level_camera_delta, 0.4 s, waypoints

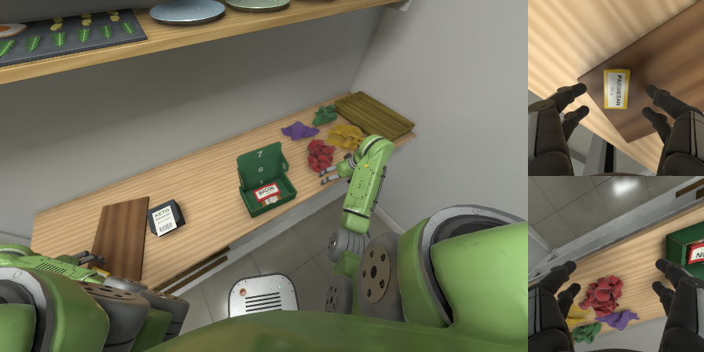R 315 644 429, -11 97 23, -99 -9 -13, 110, tips 18 -63 147, 18 63 147, -18 63 147, -18 -63 147. L -643 731 64, -1 100 0, 29 0 96, 81, tips 18 48 147, 18 -49 146, -18 -48 146, -18 49 146. Base. Camera 1661, 0 83 56, 100 0 0

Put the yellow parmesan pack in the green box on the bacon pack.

R500500500500501499499i500499500m500499501r500501500 L502532500500499500475t500488500i500514500m500514500r500486500 B500500500
